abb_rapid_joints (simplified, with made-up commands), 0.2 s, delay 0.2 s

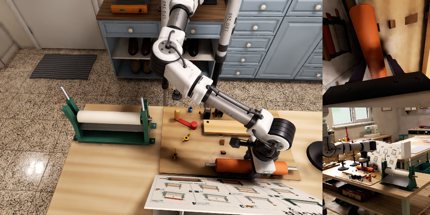R joints -1 84 -100 79 86 -79 151, 690 382 27, 0 0 -100, -94 -33 0, 60. Torso joints 662. Base. Camera 1031 214 707, -55 -25 -80, -38 92 -2
MoveAbsJ [-0.6,84.2,-99.9,79.2,86.0,-79.1,151.4], v10, fine, tool0;
g_MoveTo 59.5;
Set_torso [661.6];
Set_base [0.0,0.0,0.0];

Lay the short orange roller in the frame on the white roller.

MoveAbsJ [-0.6,84.2,-99.8,79.1,86.0,-79.1,151.3], v10, fine, tool0;
g_MoveTo 34.5;
Set_base [0.0,0.2,0.0];
